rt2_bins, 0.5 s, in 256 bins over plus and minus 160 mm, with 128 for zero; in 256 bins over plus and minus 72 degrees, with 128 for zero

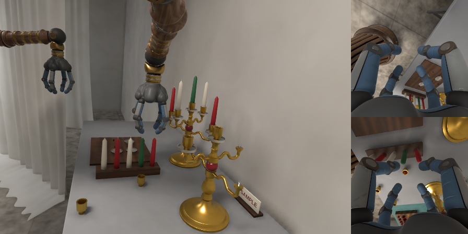R 614 -286 212, -1 0 -100, 23 -97 0, 68, tips 0 -44 179, 43 0 179, 0 44 179, -44 0 179. L 471 360 258, 0 0 -100, 66 75 0, 59, tips 0 40 179, 39 0 179, 0 -39 179, -39 0 179. Camera 93 -936 468, 69 68 -24, 71 -69 11

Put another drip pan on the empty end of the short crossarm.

0 149 211 84 128 128 134 166 128 128 128 128 128 128 128 128 128 128 128 128 128 128 128 128 128 128 178 128 128 128 128 128 128 128 128 128 128 128 128
